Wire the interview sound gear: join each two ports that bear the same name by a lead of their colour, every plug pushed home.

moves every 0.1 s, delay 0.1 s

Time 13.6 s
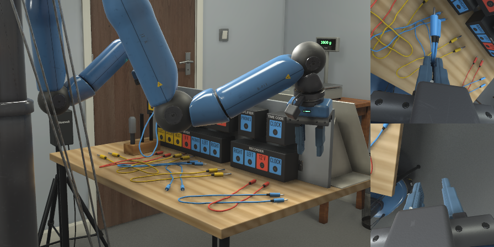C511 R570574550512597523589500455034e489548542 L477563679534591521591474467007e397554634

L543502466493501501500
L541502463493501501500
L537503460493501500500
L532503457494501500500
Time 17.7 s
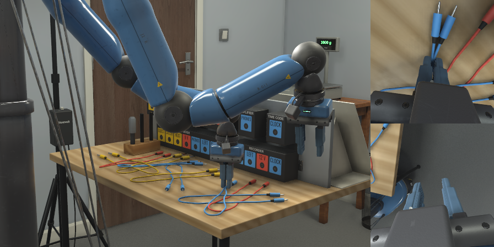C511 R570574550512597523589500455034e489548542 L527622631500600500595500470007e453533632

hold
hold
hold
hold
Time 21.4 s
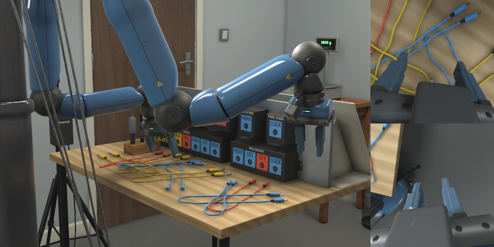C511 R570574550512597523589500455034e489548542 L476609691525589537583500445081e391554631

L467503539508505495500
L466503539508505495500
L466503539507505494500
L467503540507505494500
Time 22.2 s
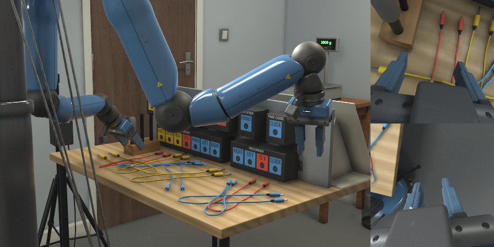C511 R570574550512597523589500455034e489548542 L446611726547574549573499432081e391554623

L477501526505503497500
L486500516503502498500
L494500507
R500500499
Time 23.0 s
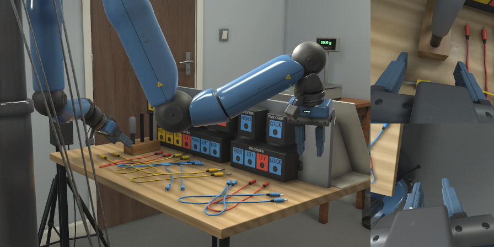C511 R570574549512597523589500455034e489548542 L435612738554567552569500428081e394554631

L501500500
hold
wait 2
L505506504
L510511509
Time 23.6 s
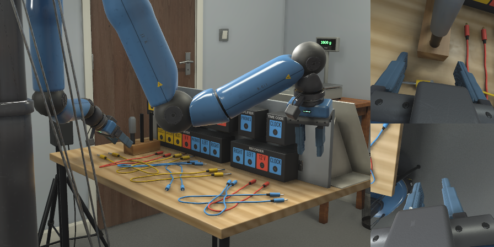C511 R570574549512597523589500455034e489548542 L436612738554567552569500428081e394554631

L512514511
L511514511
L510513510
L509511508
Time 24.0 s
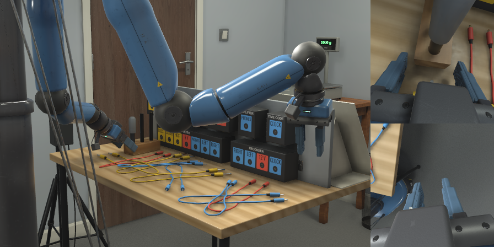C511 R570574549512597523589500455034e489548542 L440618742554567552569500428081e395554637

L505506505
hold
L500499500
L500499500500500500495
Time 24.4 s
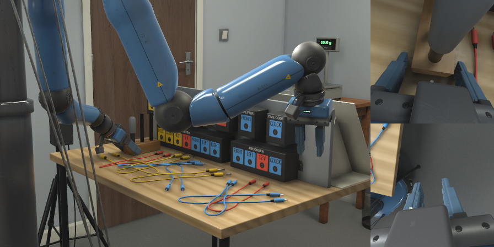C511 R570574549512597523589500455034e489548542 L443621745554567552570500428081e396554641

hold
hold
L500500500500500500495
hold
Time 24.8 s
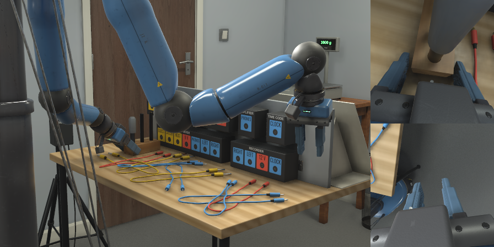C511 R570574549512597523589500455034e489548542 L443621745554567552569500428076e396554641

L500500500500500500495
hold
L500499499500500500495
hold
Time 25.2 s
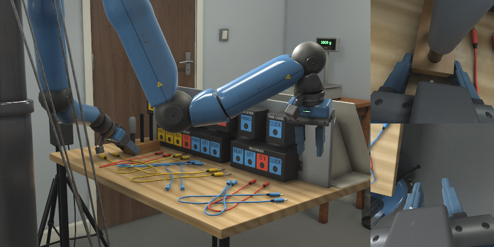C511 R570574549512597523589500455034e489548542 L443621745553567552570500428066e396554641

L500501499500500500495
L500501500
L500501500500501500495
hold
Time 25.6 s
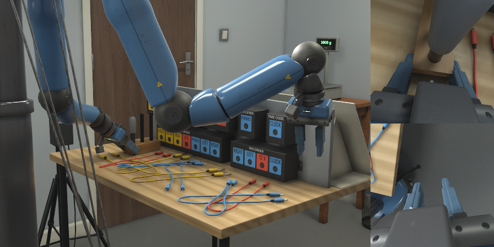C511 R570574549512597523589500455034e489548542 L443620745554567552570500428060e396554641

hold
hold
hold
L496501504
L492501508
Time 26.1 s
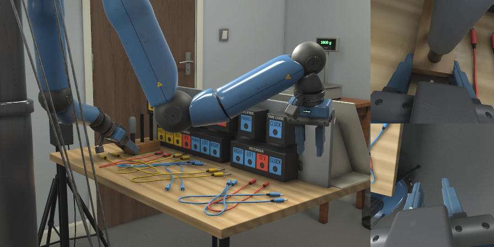C511 R570574549512597523589500455034e489548542 L443620745554566552569500428060e396554641

L490501511
L490501511
L491501511
L490501511
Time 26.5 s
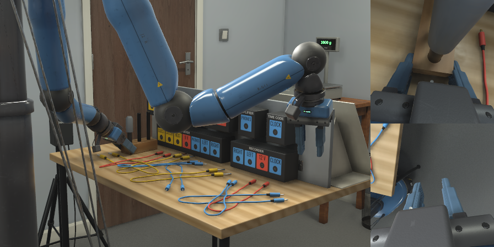C511 R570574549512597523589500455034e489548541 L439620749554566551569500427060e397553644

L490501511
L491501511
L491501510
L491501510
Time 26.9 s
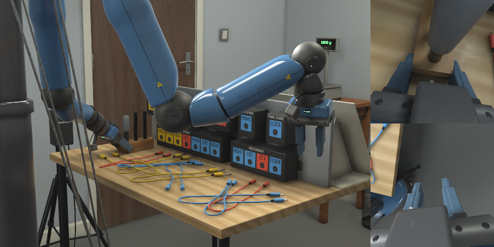C511 R570574549512597523589500455034e489548542 L436620753554566551569500427060e396553649

L490501511
L490501511
L491501511
L491501511
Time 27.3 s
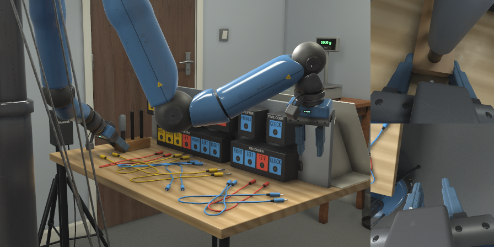C511 R570574549512597523589500455034e489548542 L432620758554566551569500427060e396552653

L491501510
L491501510
L490501510
L490501511
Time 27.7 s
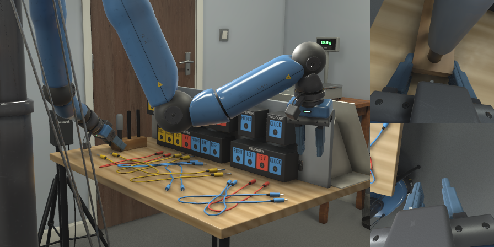C511 R570574549512597523589500455034e489548542 L428620762554566551569500427060e395551658

L491501511
L491501511
L491501510
L492501509
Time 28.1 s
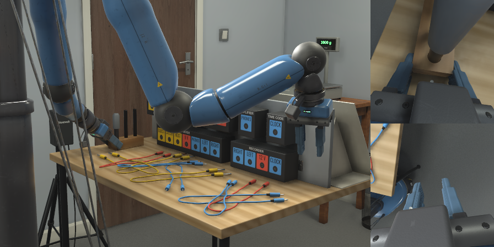C511 R570574549512597523589500455034e489548542 L424620766554566551569500427060e394549663

L495501506
hold
hold
L499501501500499501526
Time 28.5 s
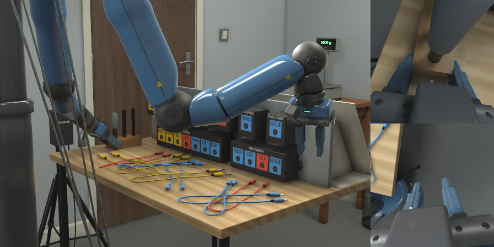C511 R570574549512597523589500455034e489548542 L422620768554566551569500427060e393548666

hold
hold
hold
L501500500500500500500
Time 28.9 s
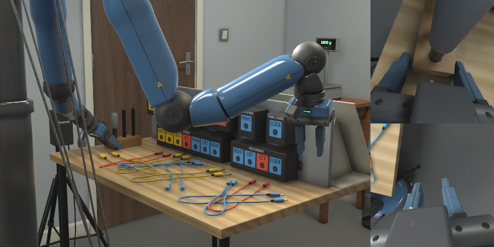C511 R570574550512597523589500455034e489548542 L422621768553567552569500428083e393548666

hold
L499498499
L493490493
L486482485500500500460
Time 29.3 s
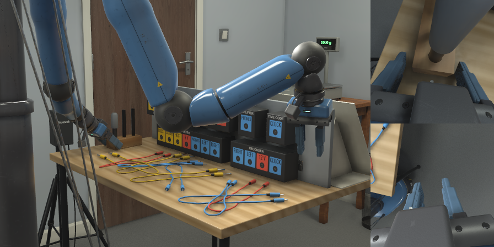C511 R570574549512597523589500455034e489548542 L422620768554567552569500428086e393548665

L484479476499500501460
L488480469497499503460
L505487462493499506460
L522495457490498509461
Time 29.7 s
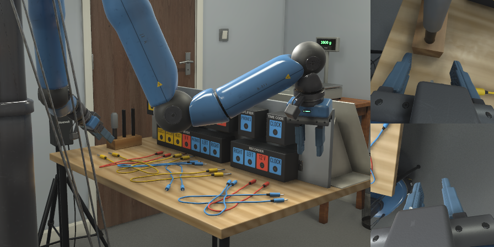C511 R570574549512597523589500455034e489548542 L416612756551571550570500428060e393552652

L532500456489498511500
L534501459489498511500
L539500466490498510500
L544499474490498509500
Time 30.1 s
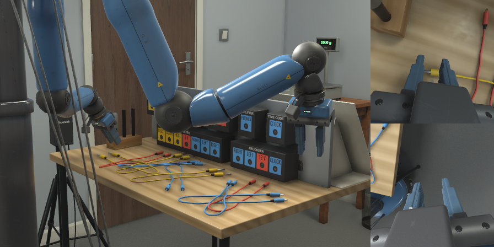C511 R570574549512597523589500455034e489548542 L430611738536585538572500431028e395554638

L548499487491498507500
L550499500493499506500
L551500510494500504500
L549500515496500503500
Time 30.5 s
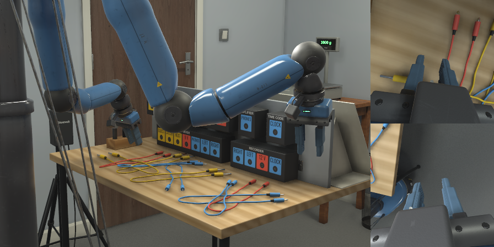C511 R570574549512597523589500455034e489548542 L451611734526592529574501432028e400553643

L539499514497499502500
L527498510498499501500
L514498505499500501500
hold
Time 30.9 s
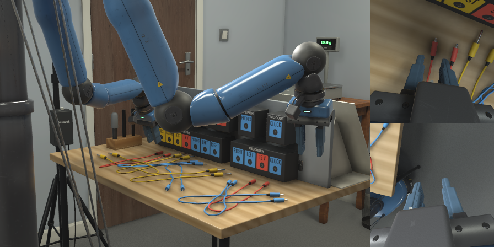C511 R570574550512597523589500455034e489548542 L467611739522594526575500433028e410550657

hold
hold
hold
hold
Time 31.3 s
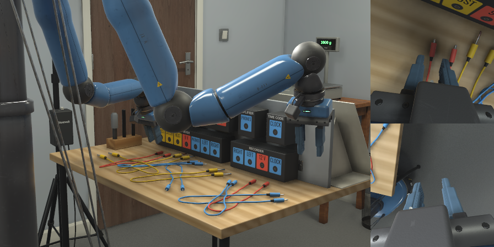C511 R570574549512597523589500455034e489548542 L467610739522594525574501433028e411549657

L503509503500500499500
L505518506
L506522507
L507523507500500499500
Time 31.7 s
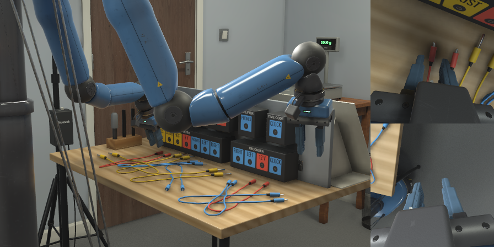C511 R570574549512597523589500455034e489548542 L468616741523594525574500433028e412548659

L505519504
L501513501
L500506500
hold
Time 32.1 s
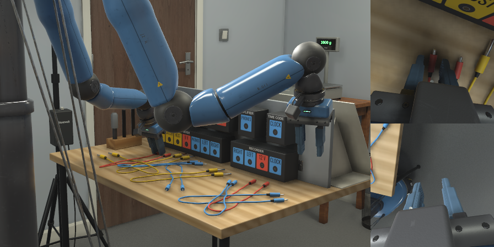C511 R570574550512597523589500455034e489548542 L470623743523594525574499433028e414547663

L500501500500500500471
hold
hold
hold
hold
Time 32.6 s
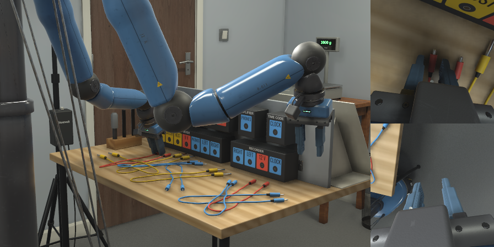C511 R570574549512597523589500455034e489548542 L470623743523594525574500433028e414547663

hold
hold
hold
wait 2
L495489496
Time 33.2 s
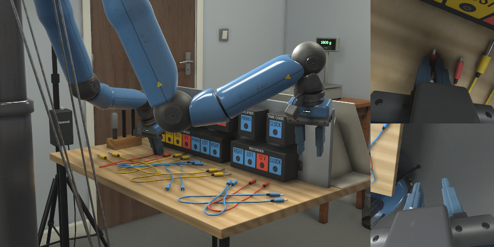C511 R570574549512597523589500455034e489548542 L470623743523594525574500433010e414547663

L488475492500498500500
L479465490500495500500
L470461490500492500500
L463462492500488500500
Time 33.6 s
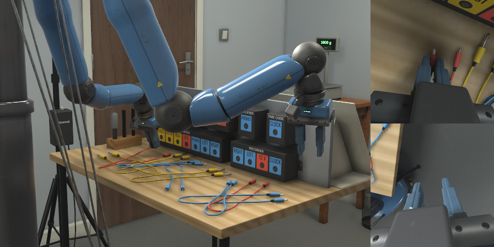C511 R570574550512597523589500455034e489548542 L465614740522594526577500436010e410550657

L458467495499484500500
L453475499499482500500
L449484503500482501500
L446494507500483501500
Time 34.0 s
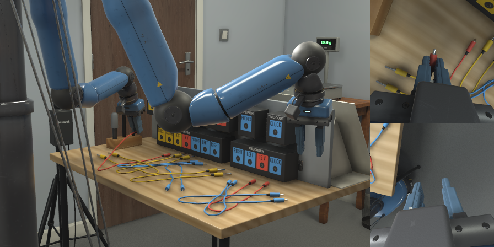C511 R570574549512597523589500455034e489548541 L447600738517594530589499454010e402552648

L446502510500483500500
L448509512500485500500
L450514515500487501500
L455520521500489501500
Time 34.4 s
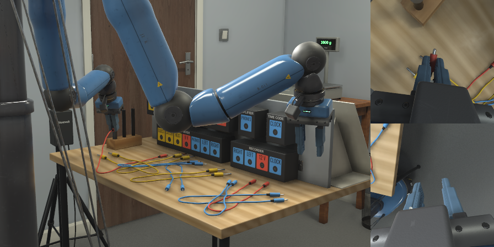C511 R570574549512597523589500455034e489548542 L424600742509594533597499476010e398553645

L461523526500492501500
L466526531500495501500
L472528532500497500500
L481528524501498500500
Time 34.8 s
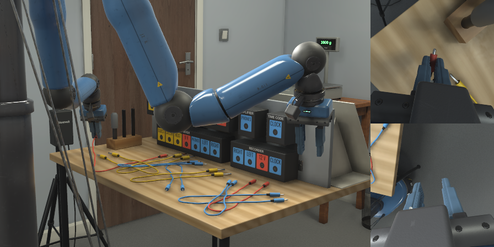C511 R570574549512597523589500455034e489548542 L406610752504594534599499489010e397552653

L490526514
L496522506
L499516501
L500508499
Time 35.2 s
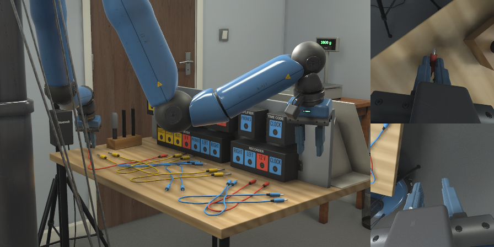C511 R570574550512597523589500455034e489548542 L401621760504594534600499491010e396549661

L501502500
hold
hold
L500501500500500500517
hold
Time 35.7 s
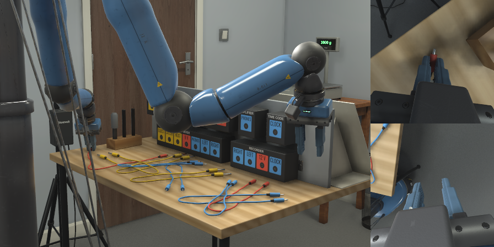C511 R570574549512597523589500455034e489548542 L401623760503594534600500491010e396549662

hold
hold
hold
hold
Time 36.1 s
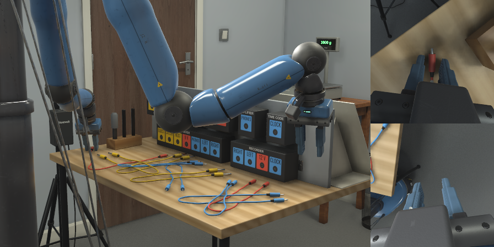C511 R570574549512597523589500455034e489548541 L401623760503594535600500491027e396549662

L499499500
L499489496
L503478491500501500500
L517476485500505500503
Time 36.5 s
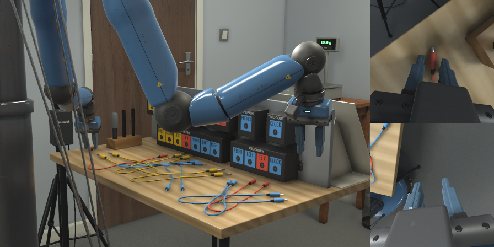C511 R570574550512597523589500455034e489548542 L401620758504594534600500491027e396550660

L534481482501509500500
L545489482501512500500
L550495483501514499500
L552498482501515499500
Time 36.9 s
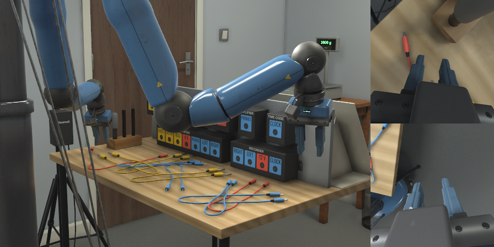C511 R570574549512597523589500455034e489548542 L416613751508593535597500476030e398552653

L552498482502515499500
L551498482502515499500
L551498482501515499500
L552497482501514498500
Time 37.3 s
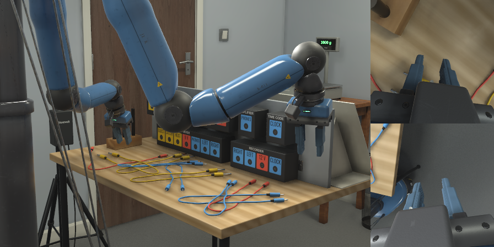C511 R570574550512597523589500455034e489548542 L439612743517592534589500455030e400553648

L552497482501514498500
L551498482501515499500
L551498482501515499500
L551498482501514498500
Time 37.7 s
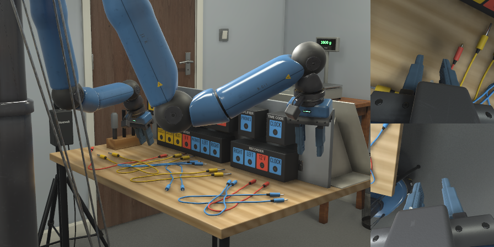C511 R570574549512597523589500455034e489548542 L462611735525592531577500436030e404552648

L549497483501514498500
L540498485501512499500
L528498489500508499500
L514499494500504499500
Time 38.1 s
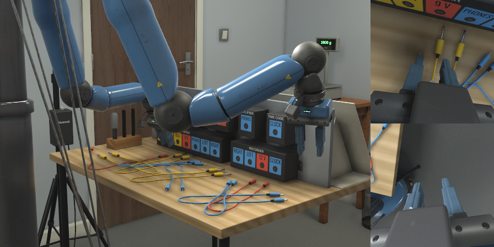C511 R570574549512597523589500455034e489548542 L481610728532591527564500423030e410551651

hold
hold
hold
hold
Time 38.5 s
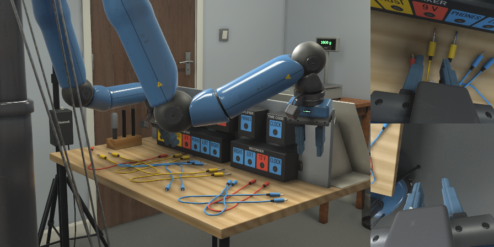C511 R570574549512597523589500455034e489548542 L483610727534590526562500422030e411551651

hold
L505508504
L509517508
L510521509
L509523508500500501500
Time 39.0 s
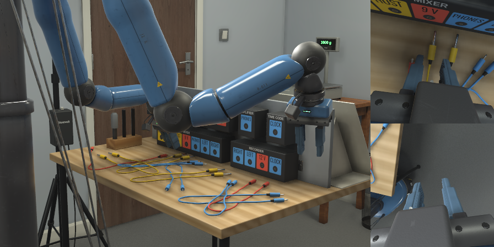C511 R570574549512597523589500455034e489548542 L485614728534590526562500422030e413550654

L506519505
L502513501
L500506499
hold
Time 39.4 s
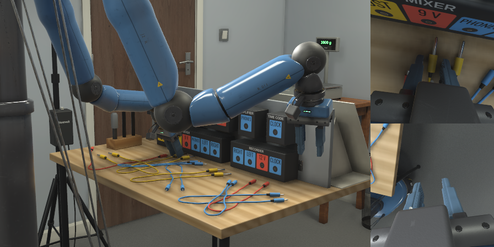C511 R570574550512597523589500455034e489548542 L488622731533591526562500422030e417548658

L500500500
L500500500500499500469
hold
hold
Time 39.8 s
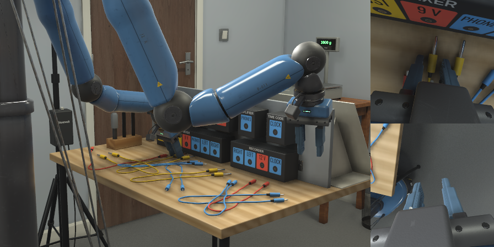C511 R570574549512597523589500455034e489548542 L488623731533591527563500422030e417548658

hold
L499500500
hold
hold
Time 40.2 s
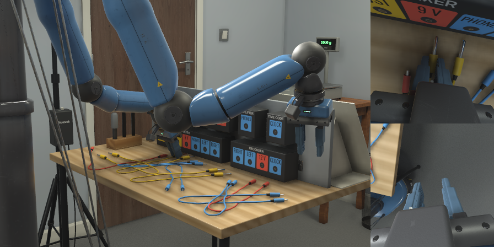C511 R570574549512597523589500455034e489548542 L488623731533591527563500422013e417548658

L500500500
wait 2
L500486500
L497472501
L485470504500497500500
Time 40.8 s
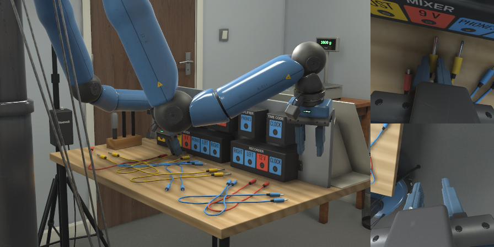C511 R570574550512597523589500455034e489548542 L488619731533591527563500422013e417548657

L469475508500493500500
L456485511500490500500
L449495513500489500500
L448500518500489500500
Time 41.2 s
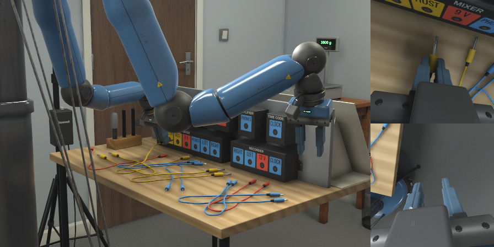C511 R570574549512597523589500455034e489548542 L473610734530591530571500430013e410551653

L452501523500492500500
L467502535500501500500
L483504545500509501500
L496505550500513501500
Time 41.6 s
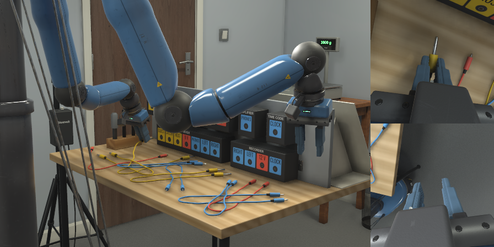C511 R570574549512597523589500455034e489548542 L456611747529591531574499433013e405551654

L503507546500513500500
L509506534501509500500
L513505520
L510502508
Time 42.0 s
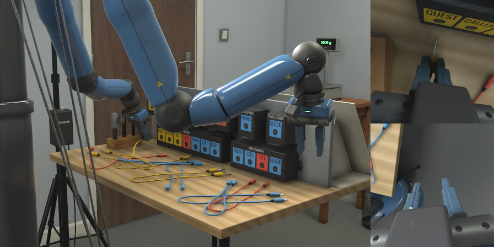C511 R570574550512597523589500455034e489548542 L458614765533591526563500422013e410542675

hold
hold
hold
L503501504
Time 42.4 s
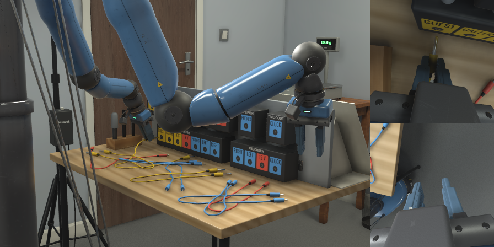C511 R570574549512597523589500455034e489548542 L460614766533591527563500422013e412540678

L507501507500500499500
L508500507
L508499506
L510499508
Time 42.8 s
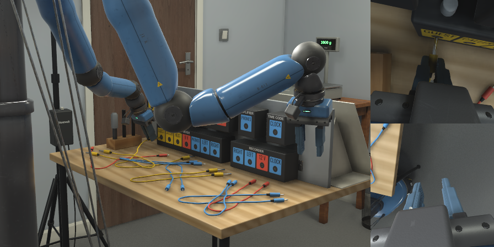C511 R570574550512597523589500455034e489548542 L462615768533590527563500422013e414538681

L513500511
L511500510
L511499510501500499500
L511499510
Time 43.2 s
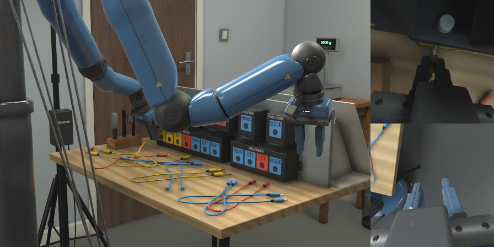C511 R570574549512597523589500455034e489548542 L465614770532591525563499422014e417532687

L512499512
L514498513503500497500
L515498514
L513498513
